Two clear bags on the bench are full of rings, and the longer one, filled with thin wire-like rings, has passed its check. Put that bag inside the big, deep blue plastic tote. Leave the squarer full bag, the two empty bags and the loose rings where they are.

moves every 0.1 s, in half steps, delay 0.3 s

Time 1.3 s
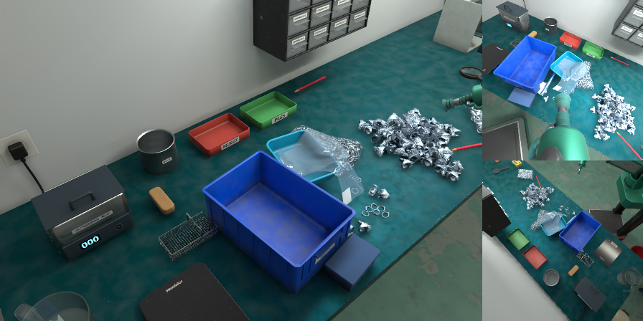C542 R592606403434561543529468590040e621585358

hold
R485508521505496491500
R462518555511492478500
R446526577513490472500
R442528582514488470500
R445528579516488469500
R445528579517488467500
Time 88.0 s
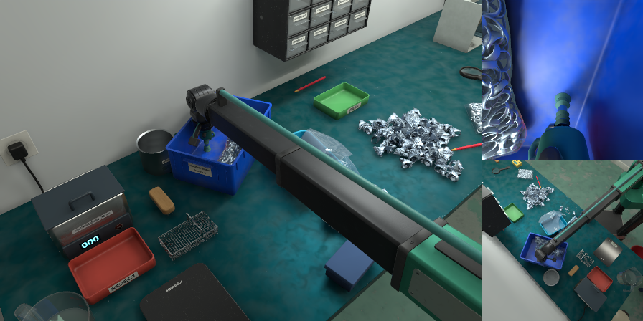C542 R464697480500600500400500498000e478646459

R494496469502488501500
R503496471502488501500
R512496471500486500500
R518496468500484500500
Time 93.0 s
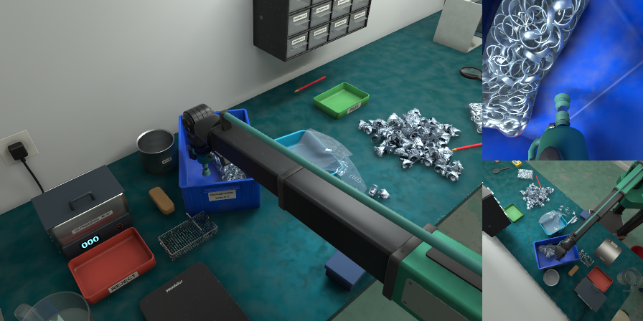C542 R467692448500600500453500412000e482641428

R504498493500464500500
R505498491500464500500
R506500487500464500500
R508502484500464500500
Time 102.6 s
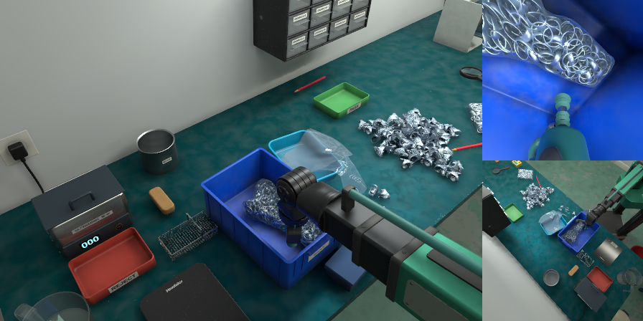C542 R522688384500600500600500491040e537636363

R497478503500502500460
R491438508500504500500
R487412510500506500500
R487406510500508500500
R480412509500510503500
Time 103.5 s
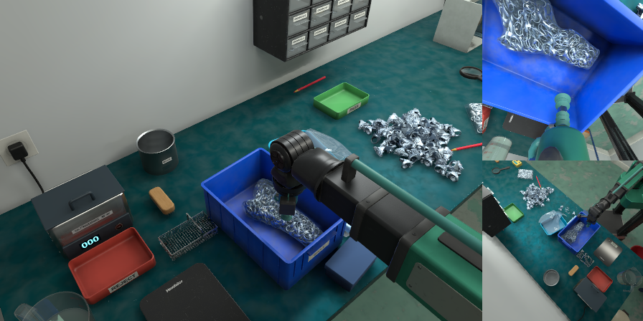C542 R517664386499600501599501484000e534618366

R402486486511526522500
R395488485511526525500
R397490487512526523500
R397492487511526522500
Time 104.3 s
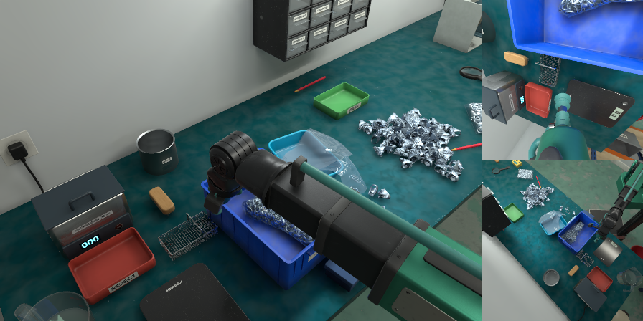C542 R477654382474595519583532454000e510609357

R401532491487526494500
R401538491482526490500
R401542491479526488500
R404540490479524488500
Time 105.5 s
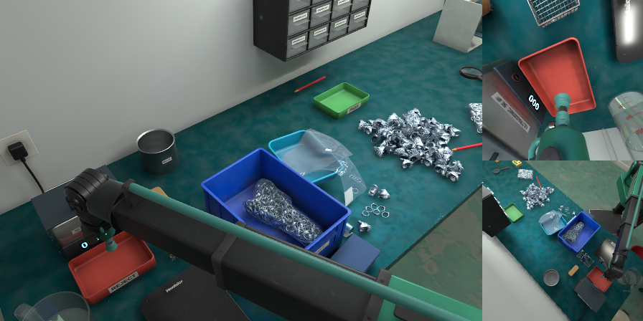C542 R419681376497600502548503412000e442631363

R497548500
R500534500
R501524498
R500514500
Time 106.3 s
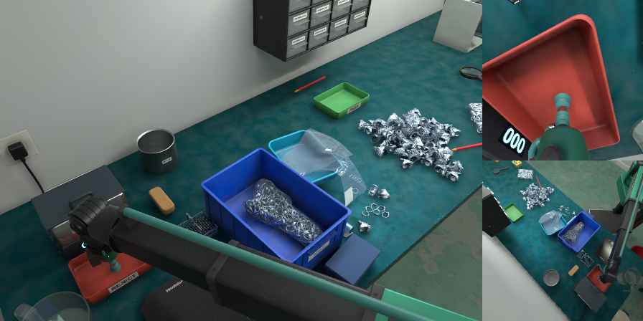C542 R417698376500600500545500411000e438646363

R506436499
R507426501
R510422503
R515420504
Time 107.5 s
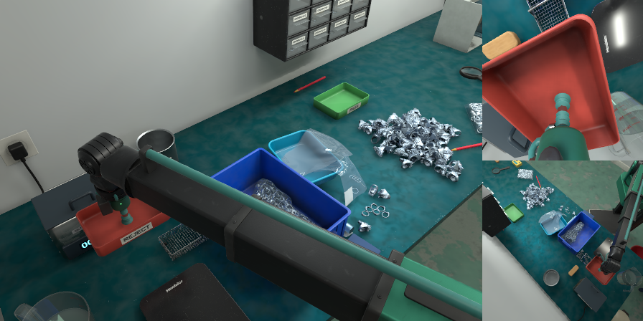C542 R433662385500600500545500411000e451615370

R572492570
R568494575
R561496582
R552500588
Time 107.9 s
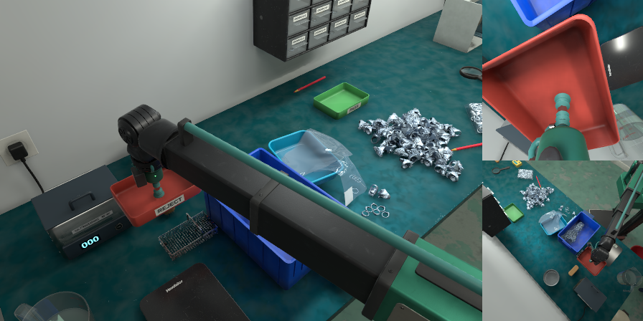C542 R449657399500600500546500411000e466610382

R544502591
R541504594
R542504597
R540506596
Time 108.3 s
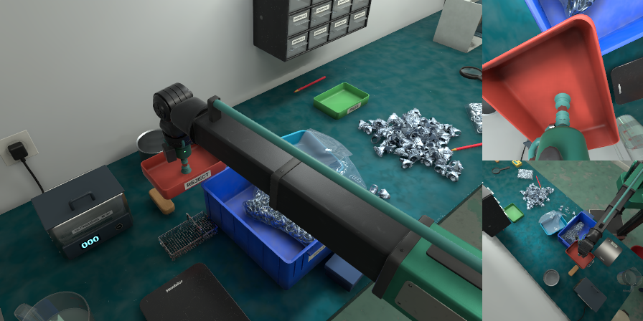C542 R463657420500600500545500411000e480610402

R538506594
R537508593
R532514597
R523522594
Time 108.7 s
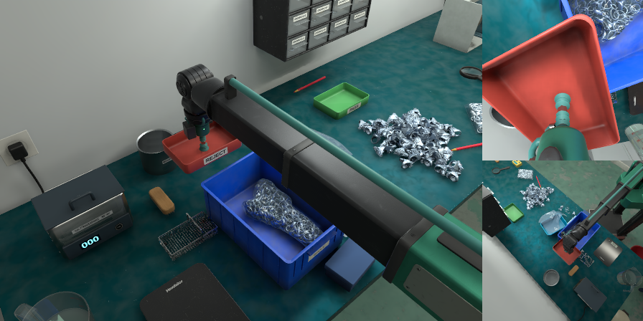C542 R471658439500600500545500411000e486610417

R514532592
R506540593
R501544592
R503546593
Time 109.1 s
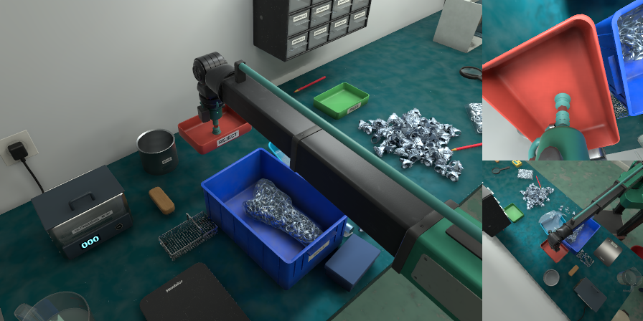C542 R477662460500600500546500411000e491613437

R503548591
R499550582
R495554569
R492558550
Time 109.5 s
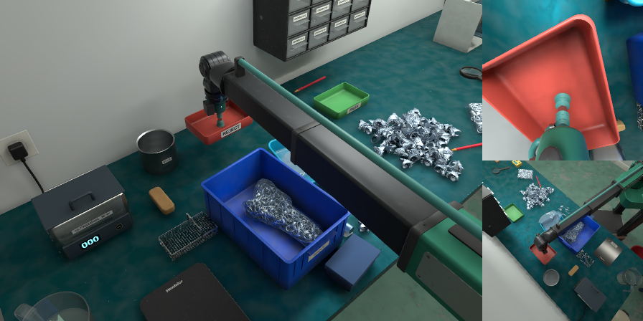C542 R478673483500600500545500411000e491624461

R490560531
R493560515
R496552505
R499544502
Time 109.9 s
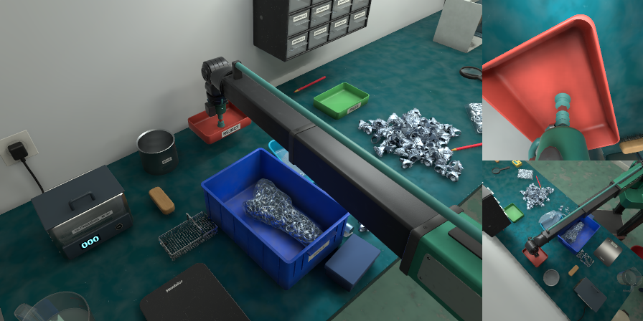C542 R477687494500600500545500411000e489636473

R500532500
R500520500
R500510500
hold
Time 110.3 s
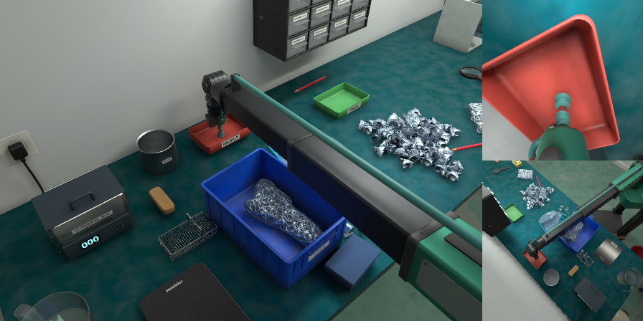C542 R476696495500600500545500411000e488645474

hold
hold
R500500500500500500530
hold
hold
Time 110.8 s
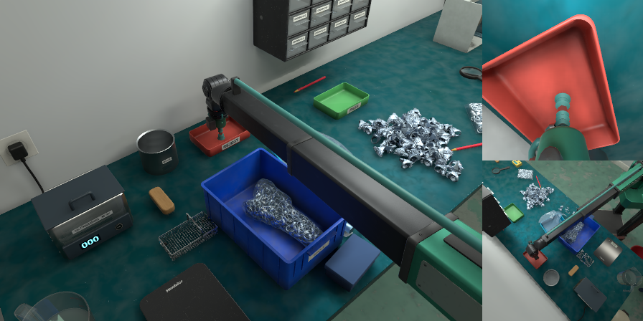C542 R476698495500600500545500411000e488646474

hold
hold
hold
R500498500
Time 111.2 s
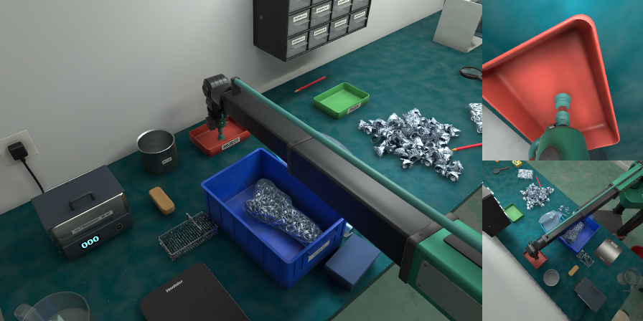C542 R476698495500600500545500411040e488646474

R500494500
R501486498
R504474498
R510458501500504500500
R520442501502510501500
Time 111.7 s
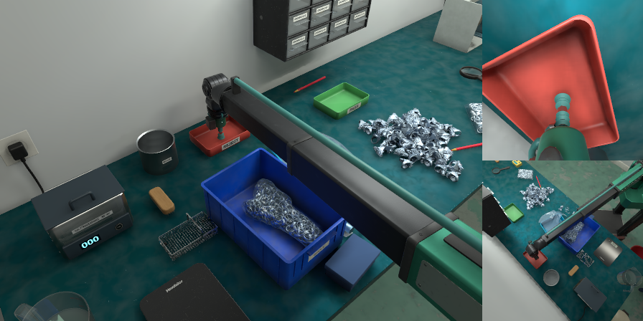C542 R476696495500600500545500411040e488645474

R536444504505514504500
R559454510508516506500
R578464518512520507500
R593474523515522510500
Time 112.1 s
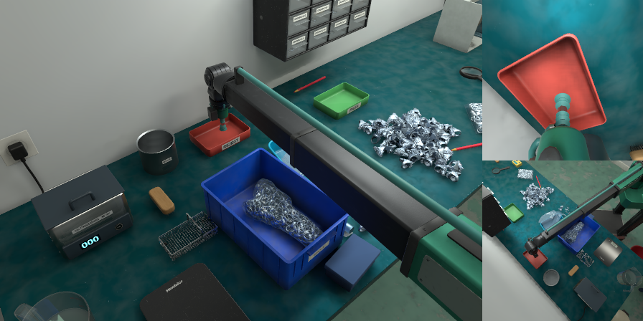C542 R479687495500600501541501409040e491638473

R600480524518524510500
R600482524518524510500
R603480526518524510500
R603480526517524511500
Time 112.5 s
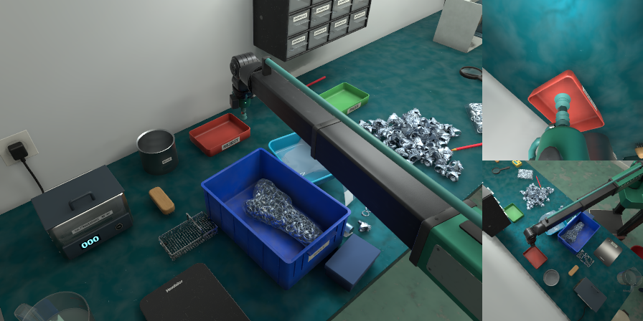C542 R497680499494599511526513404040e508631472

R602482528515524510500
R600484526514524509500
R601490532509526505500
R601498538500526503500
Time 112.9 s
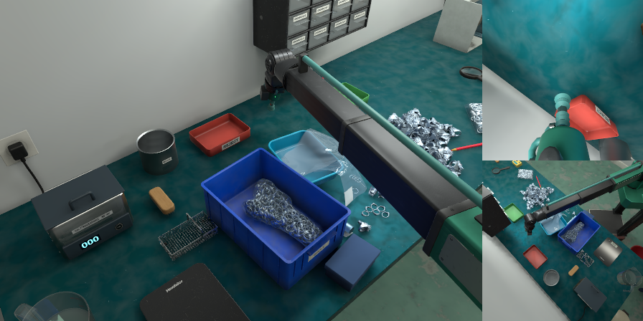C542 R520675505490596526506526404040e531628469

R595506542490524502500
R594512547484524500500
R592516548481524497500
R595516548478526498500
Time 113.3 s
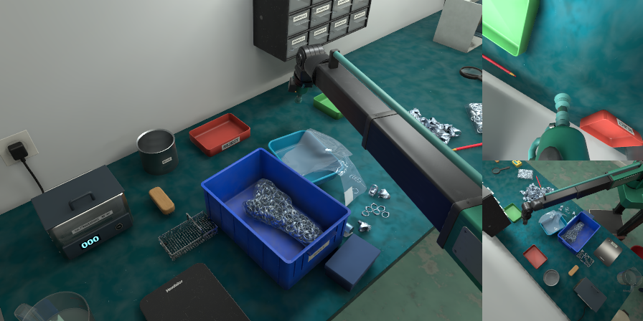C542 R542674512491595531487529405040e550627472

R591518547480524499500
R588520545481524497500
R566516534486518498500
R531508516493508499500
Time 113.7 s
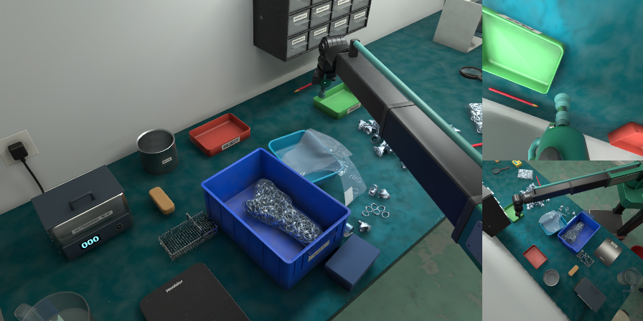C542 R565678524497599516467514407040e571629492

hold
R500500500
R500500500500500500500
R511512506496504499460
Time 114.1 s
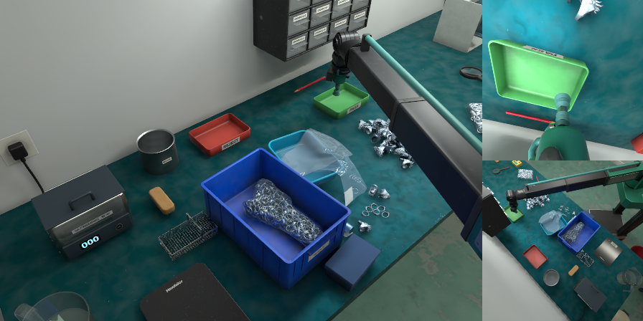C542 R574680528499600509460508409040e578631499

R529532519490508499500
R534552525487510500500
R522560518488508498500
R508552506493504499500
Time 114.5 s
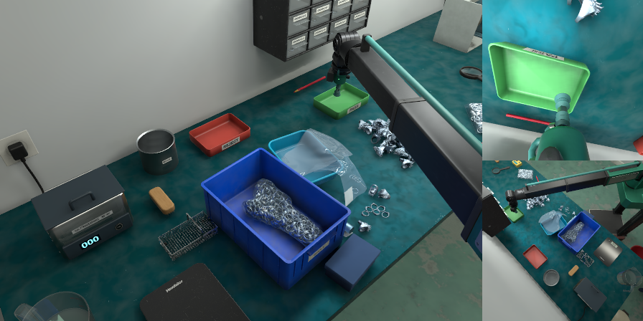C542 R577683530499600506457505410040e580633502

R504542501
R502532501
R500520500
R500512500
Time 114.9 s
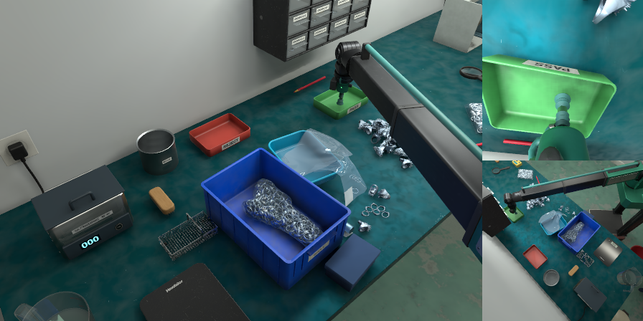C542 R580695532500600500453500412000e583644508

R500506500
hold
hold
R497484497
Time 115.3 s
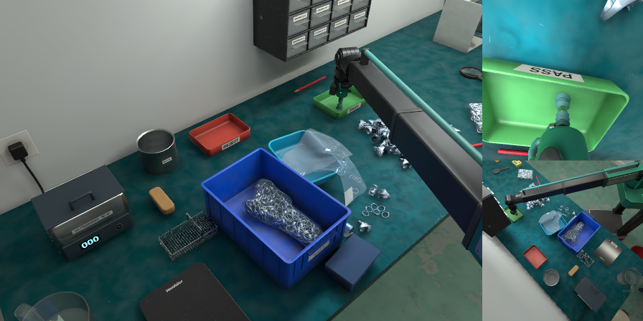C542 R580698532500600500453500412000e583646508

R494464495
R485450490
R474448484
R456458474
R440472466
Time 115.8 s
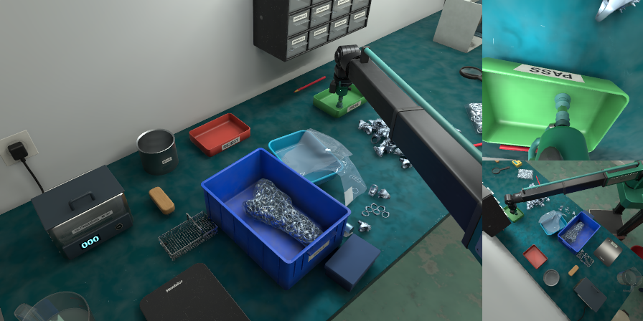C542 R579694532500600500453500412000e582643507

R427484460
R417492456
R413494454
R412496453
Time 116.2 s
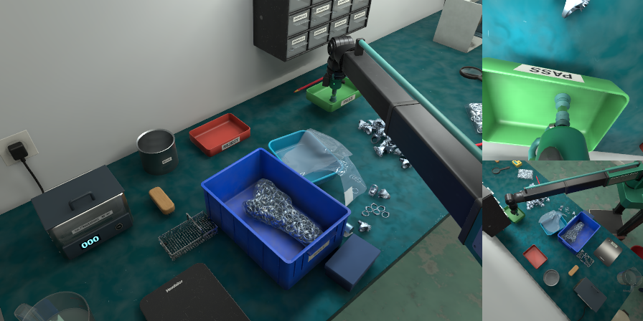C542 R568685525500600500453500412000e570635500

R410496451
R411496454
R414498465
R416502482
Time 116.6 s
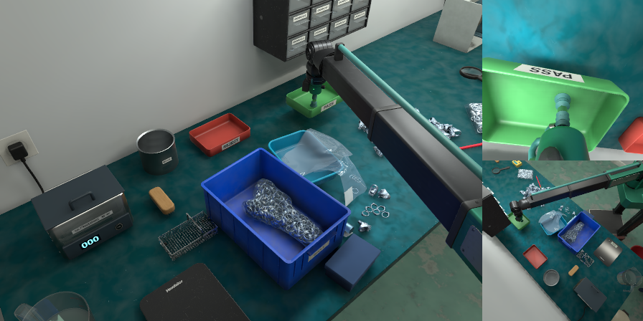C542 R551684517500600500453500412000e557634492

R420506509
R425510531
R434516541
R447522542
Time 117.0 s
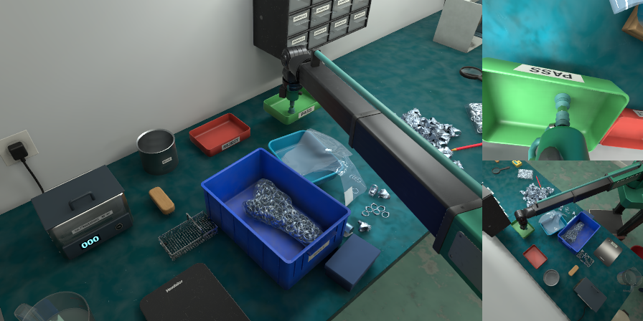C542 R530684509500600500453500412000e536634487

R463530535
R478538526
R489538517
R497532510
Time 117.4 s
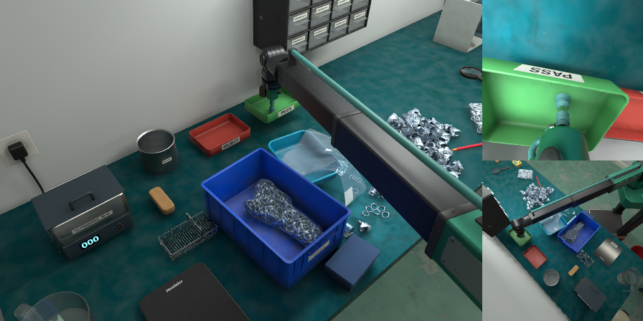C542 R517688518500600500453500411000e524639496

R499524504
R502516501
R500508500
hold
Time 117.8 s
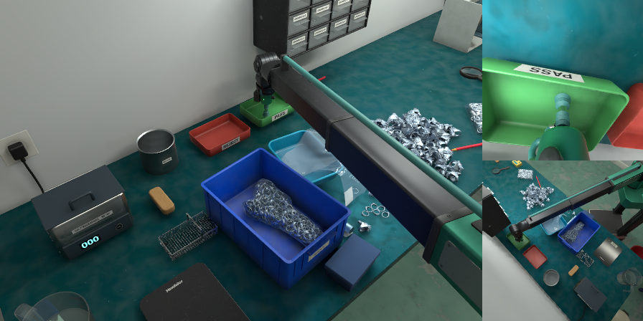C542 R514696522500600500453500412000e523645498

hold
R500500500500500500530
hold
hold
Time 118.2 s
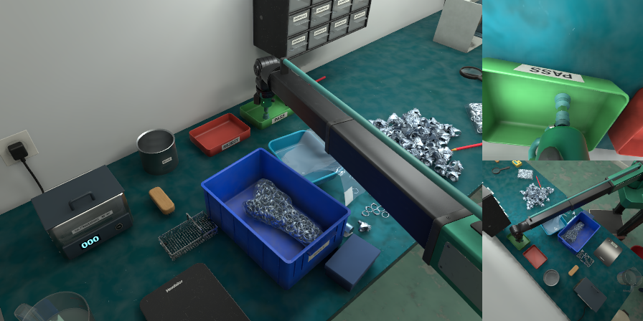C542 R514698522500600500453500412000e523646498

hold
hold
hold
hold
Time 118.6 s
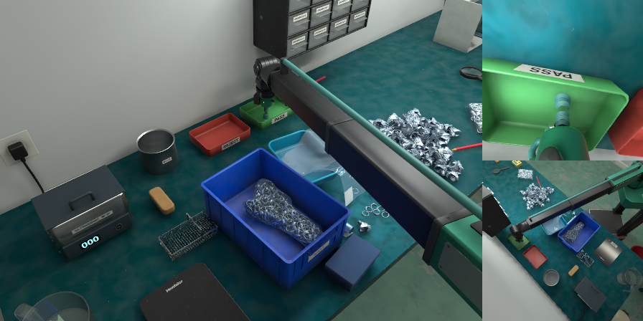C542 R514698522500600500453500412040e523646498

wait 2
R501494498
R501488498
R503474497503500500500
R502460494506500502500
R504442485510500503500
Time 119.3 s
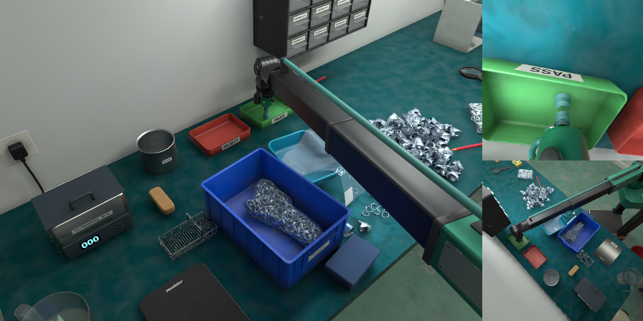C542 R514696521500600500453500412040e523645498

R509430476515498504500
R515422463520496507500
R520418454525494508500
R525418445530492507500
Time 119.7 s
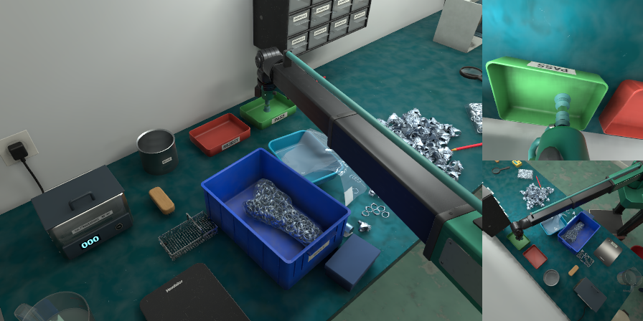C542 R515687519498600506454504412040e524638494

R526418444532490508500
R529418441532490508500
R529418443532492508500
R527418442533492507500
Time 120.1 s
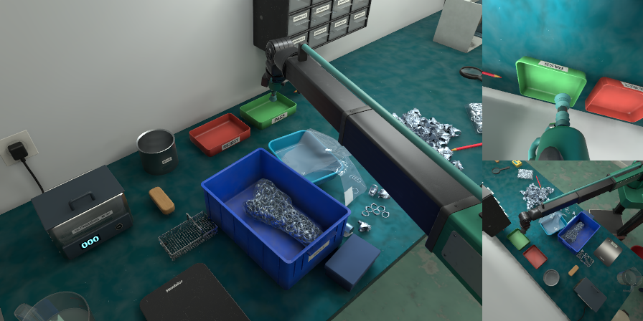C542 R520669509492596526458520412040e531624476

R528420445532490506500
R528420448530492504500
R529420449529492503500
R529422449527492502500
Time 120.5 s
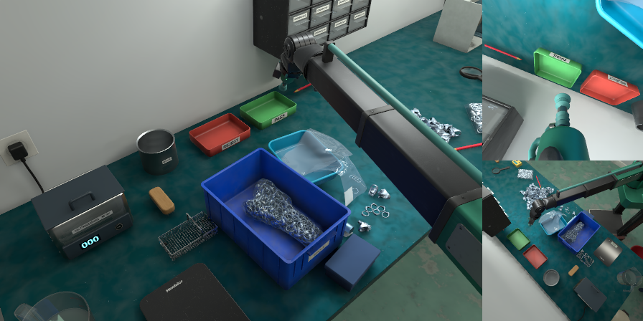C542 R527649494483585550463541417040e543609447

R528424451527492502500
R527424452527494502500
R527428455524494502500
R517456473514496502500
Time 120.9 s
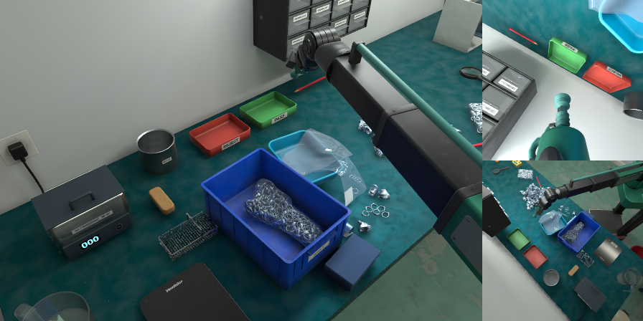C542 R532633484479574564466556424040e550601432

hold
R499500502
hold
hold
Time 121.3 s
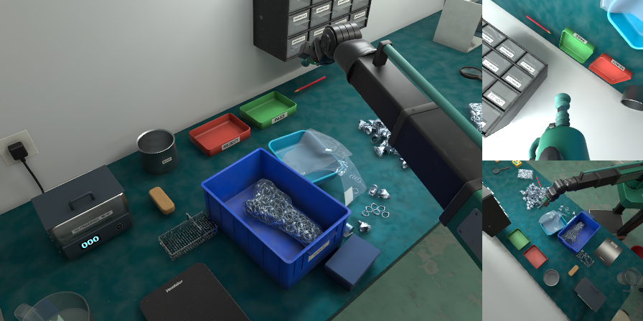C542 R537621477476564573468566432040e556594418

hold
hold
hold
hold
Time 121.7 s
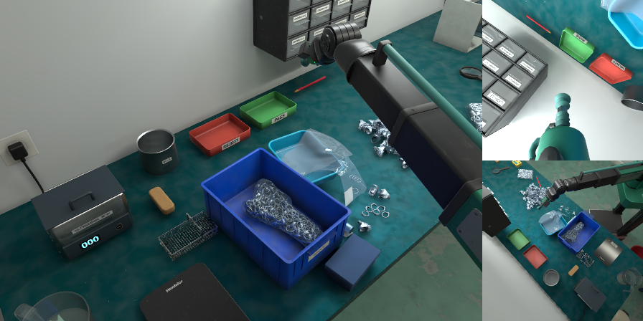C542 R537621477476564573468565432040e556594418

hold
hold
hold
hold
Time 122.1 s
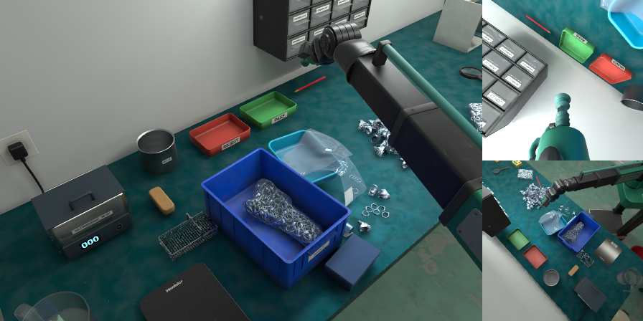C542 R537621477476564573468565431040e556594418

hold
hold
hold
hold
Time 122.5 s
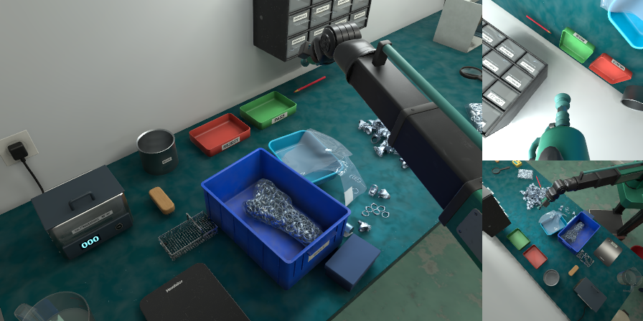C542 R537621477476564573468565431040e556594418

done
